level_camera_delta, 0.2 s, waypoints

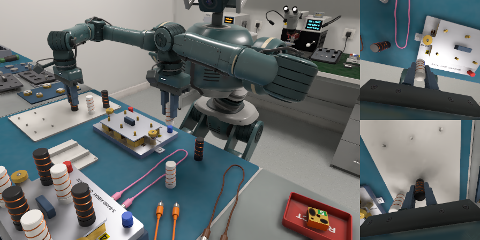R -377 385 815, 0 100 1, -76 0 65, 22. L -22 333 642, 1 100 0, -76 1 65, 22. Base. Camera 430, 1 49 87, 100 -3 0

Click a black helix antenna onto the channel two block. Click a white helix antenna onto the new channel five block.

R500500500500500500478 L456497518500500501478 B500500500
